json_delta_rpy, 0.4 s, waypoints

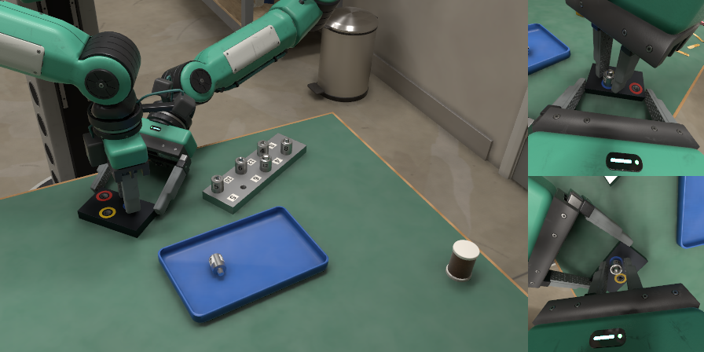R 647 -145 32, 0 0 -100, 99 -16 0, 28. L 627 -137 17, 48 -76 -43, -85 -53 0, 100. Camera 1287 -364 594, -64 46 -62, 57 82 2

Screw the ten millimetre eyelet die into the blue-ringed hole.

{"right": {"position": {"x": 0.1, "y": 0.1, "z": -0.2}, "rotation": {"roll": 0.0, "pitch": 0.0, "yaw": -0.1}, "grip": 0.00}, "left": {"position": {"x": 0.0, "y": 0.1, "z": 0.0}, "rotation": {"roll": -0.1, "pitch": -0.1, "yaw": 0.1}, "grip": 0.81}}
